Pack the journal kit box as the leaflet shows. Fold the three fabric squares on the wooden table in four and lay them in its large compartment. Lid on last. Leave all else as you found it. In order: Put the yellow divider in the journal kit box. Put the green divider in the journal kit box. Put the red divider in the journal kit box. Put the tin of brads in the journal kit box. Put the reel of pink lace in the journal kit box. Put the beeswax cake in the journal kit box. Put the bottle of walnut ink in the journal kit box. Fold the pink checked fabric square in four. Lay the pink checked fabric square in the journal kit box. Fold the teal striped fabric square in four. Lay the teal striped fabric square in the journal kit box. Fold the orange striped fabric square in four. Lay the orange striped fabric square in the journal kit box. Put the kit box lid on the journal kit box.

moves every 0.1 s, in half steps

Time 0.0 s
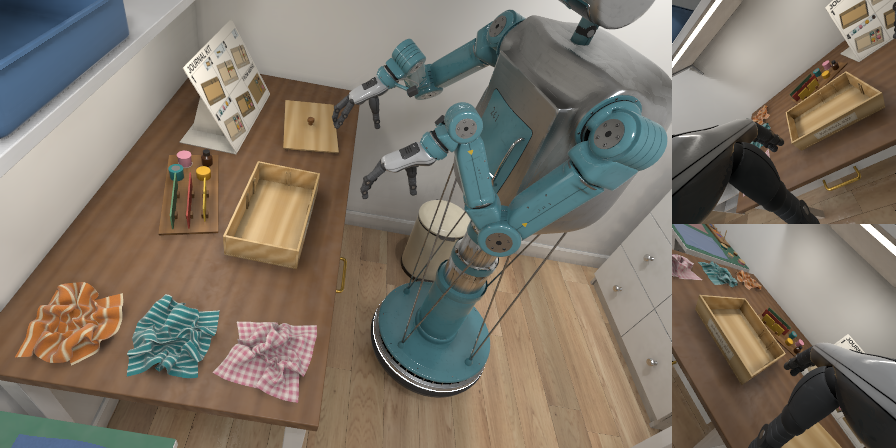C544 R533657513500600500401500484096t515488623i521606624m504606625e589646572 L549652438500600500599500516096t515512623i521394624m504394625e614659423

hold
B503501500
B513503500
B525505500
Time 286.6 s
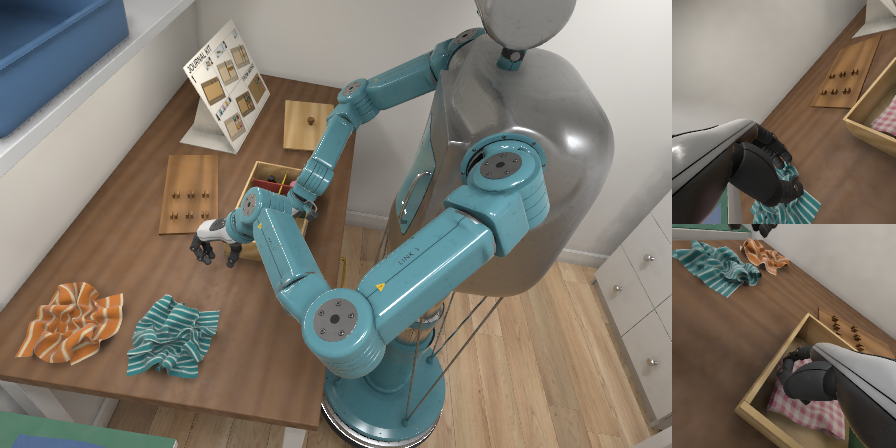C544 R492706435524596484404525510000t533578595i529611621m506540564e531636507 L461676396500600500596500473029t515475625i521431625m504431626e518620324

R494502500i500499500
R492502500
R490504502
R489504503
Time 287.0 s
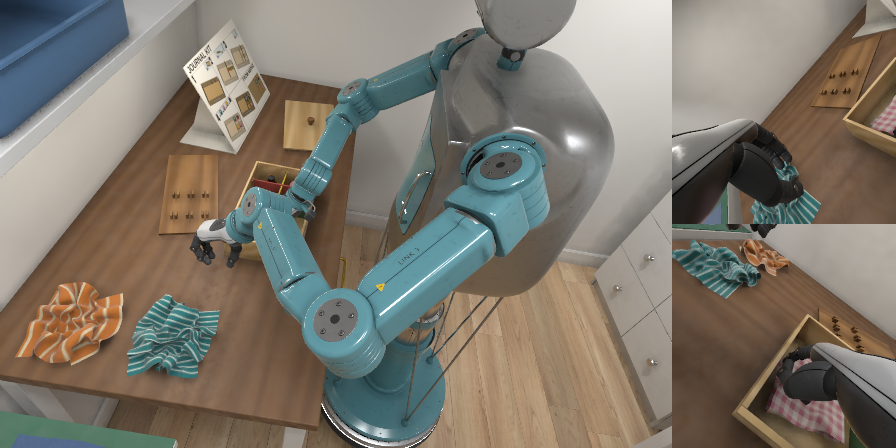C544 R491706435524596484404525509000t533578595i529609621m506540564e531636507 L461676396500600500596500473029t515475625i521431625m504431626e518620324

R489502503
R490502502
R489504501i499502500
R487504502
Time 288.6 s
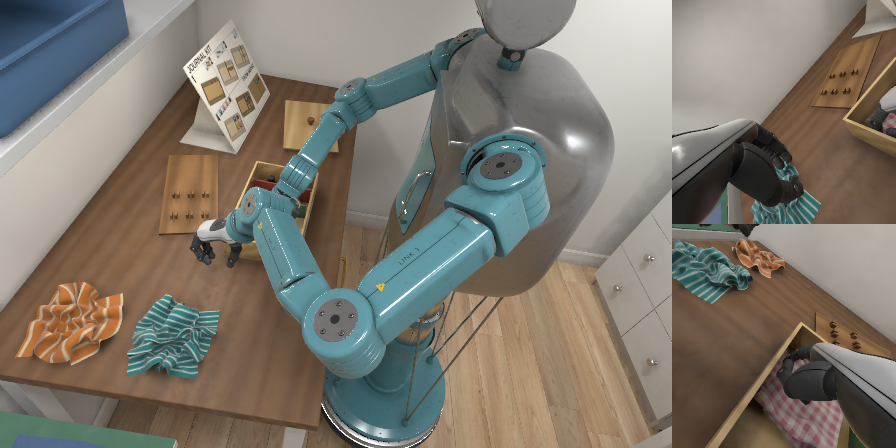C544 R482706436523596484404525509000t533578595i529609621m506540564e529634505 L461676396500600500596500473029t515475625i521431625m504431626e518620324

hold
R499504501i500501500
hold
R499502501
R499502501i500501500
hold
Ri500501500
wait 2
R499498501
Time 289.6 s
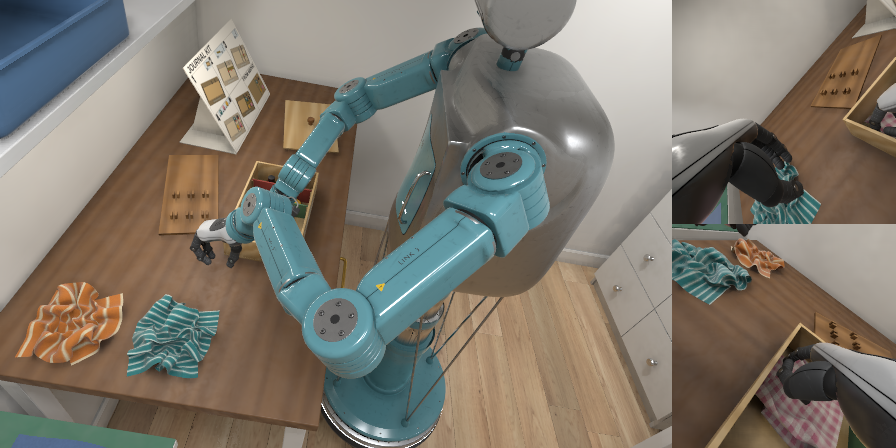C544 R481706436523596484404525509000t533578595i529610621m506540564e528634504 L461676396500600500596500473029t515475625i521431625m504431626e518620324

R499494501
R499484501
R500472500i500499500
R500462500501498499500
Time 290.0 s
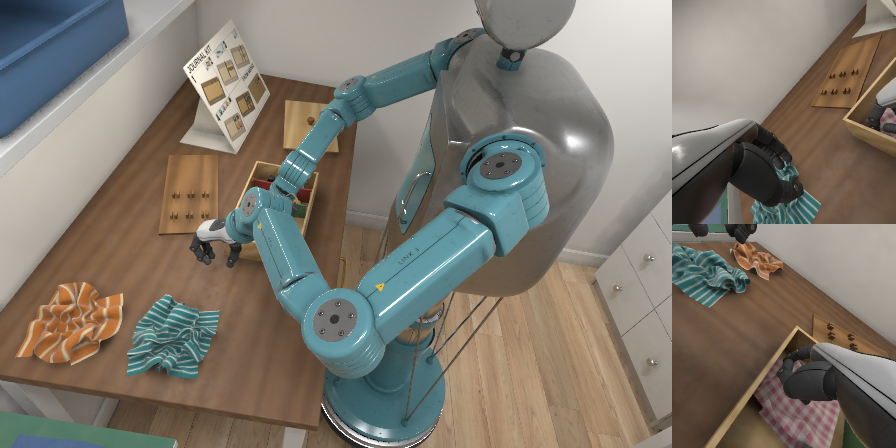C544 R481703437524596484404526510000t533578595i529610621m506540564e528633505 L461676396500600500596500473029t515475625i521431625m504431626e518620324

R500456500
R499450501
R497448500499500499500
R496448499e485474508
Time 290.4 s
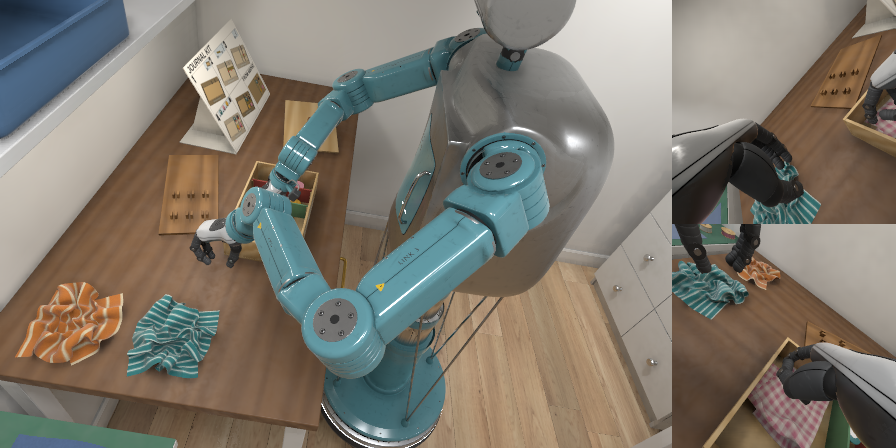C544 R481692437525596484404526509000t533578595i529610621m506540564e526629508 L461676396500600500596500473029t515475625i521431625m504431626e518620324

R496448496
R494450495
R496452496
R497460497
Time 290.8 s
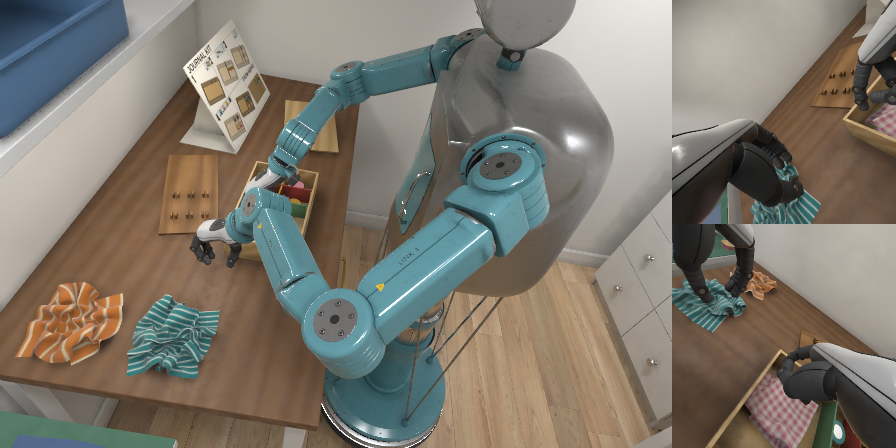C544 R480682436525596484404526509000t533578595i529610621m506540564e523624508 L461676396500600500596500473029t515475625i521431625m504431626e518620324

R497470497
R497480497
R499488499
R500494500
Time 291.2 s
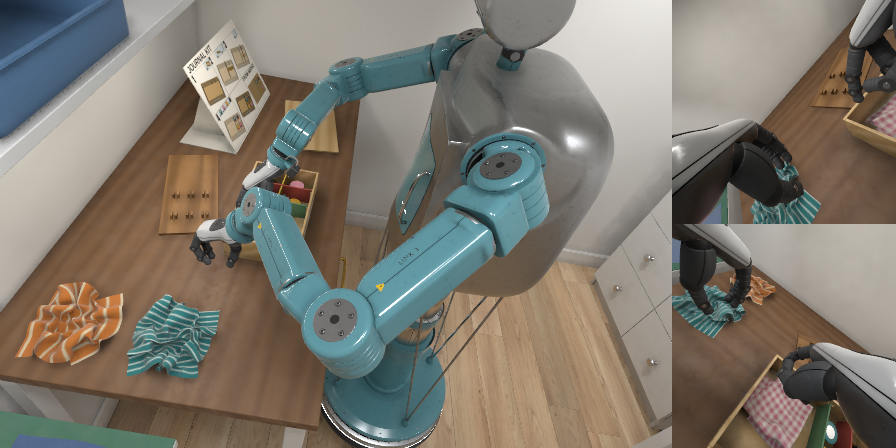C544 R480677435525595484404527509000t533578595i529610621m506540564e522623508 L461676396500600500596500473029t515475625i521431625m504431626e518620324

hold
hold
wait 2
Rt499498502
Rt498484516i498499501m500498512
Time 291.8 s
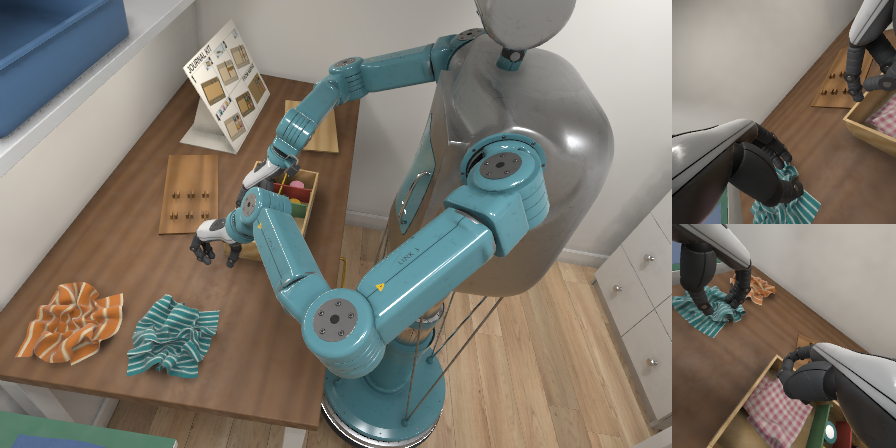C544 R480676436525595484404527509000t533577596i529610621m506540564e522622509 L461676396500600500596500473029t515475625i521431625m504431626e518620324

Rt494457530i495498503m499510540
Rt489431528i494497503m499541557
Rt486428513i495496502m498565546
Rt487448500i497497501m499556521
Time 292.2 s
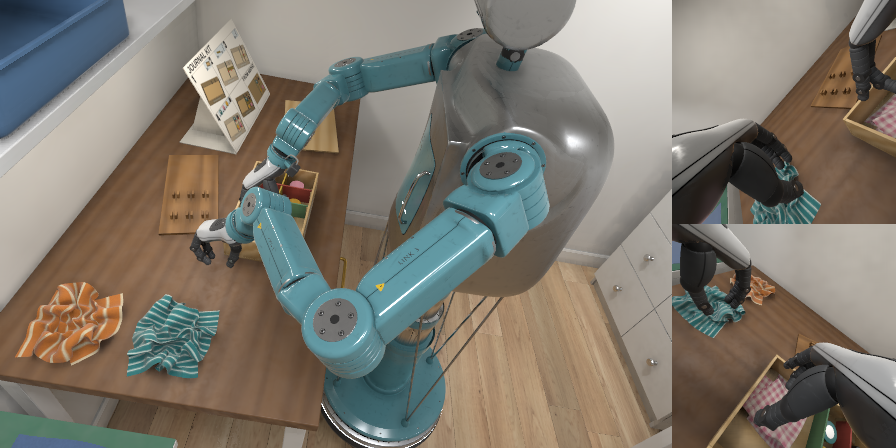C544 R480677436525595484404527509076t521505627i522605625m504587626e522622509 L461676396500600500596500473029t515475625i521431625m504431626e518620324

hold
Rm500511499
hold
B500501500
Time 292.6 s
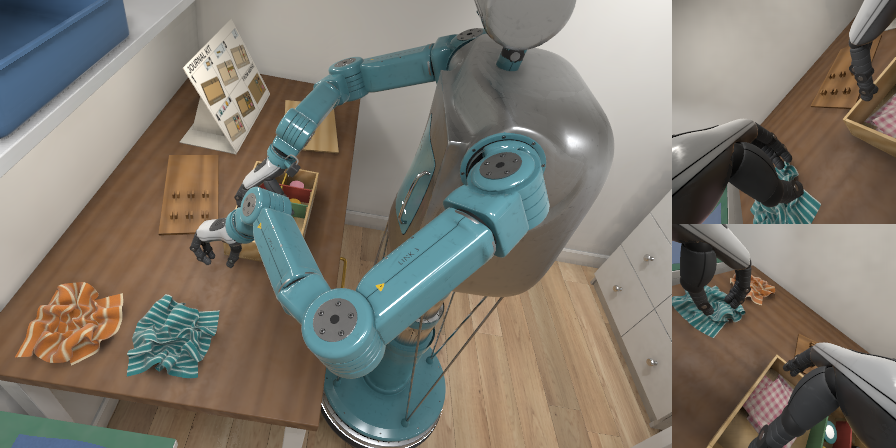C544 R480677436525595484404527509096t515488623i521603625m504606625e522622509 L461676396500600499596500473029t515475625i521431625m504431626e518620324

B500508500
B499520500
B498535500
B497547500
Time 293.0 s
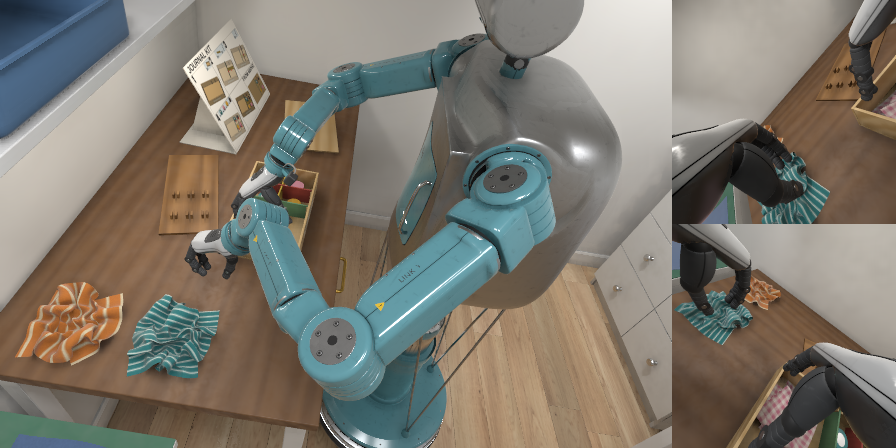C544 R479677425525595483404527509096t515488623i521603625m504606625e521622500 L460676385500600499596500473029t515475625i521431625m504431626e517620316

B497555500
B497558500
B498557499
B498553499
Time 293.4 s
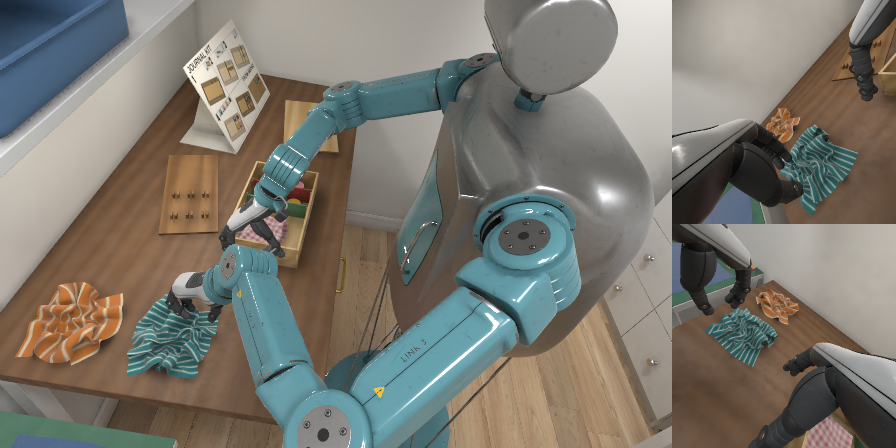C544 R477676399525595484404527509096t515488623i521603625m504606625e520622475 L458676359500600500596500473029t515475625i521431625m504431626e515620291

B498544500
B498533500
B499519500
hold
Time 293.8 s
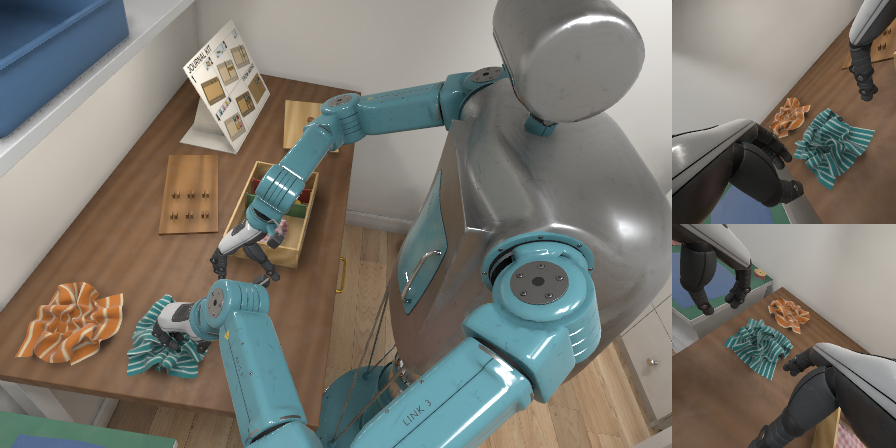C544 R476676386525596484404527509096t515488623i521603625m504606625e519622460 L457676346500600500596500473029t515475625i521431625m504431626e514620275

hold
hold
hold
hold
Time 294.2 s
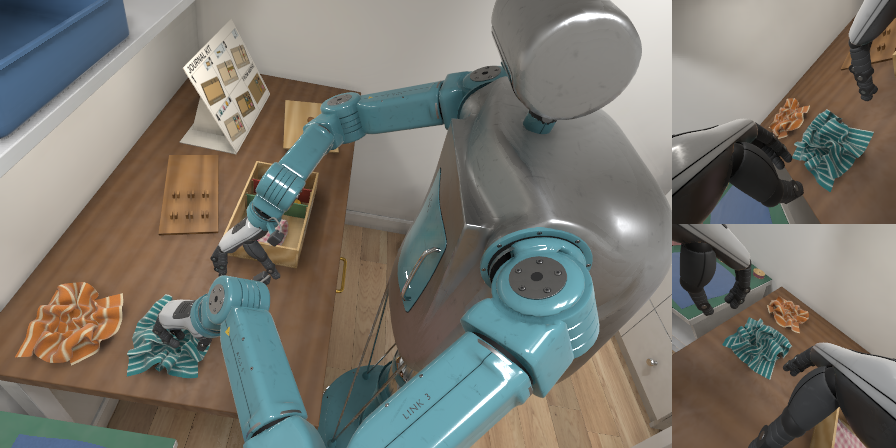C544 R476676387525595484404527509096t515488623i521603625m504606625e519622460 L457676347500600500596500473029t515475625i521431625m504431626e514620276

hold
hold
hold
hold
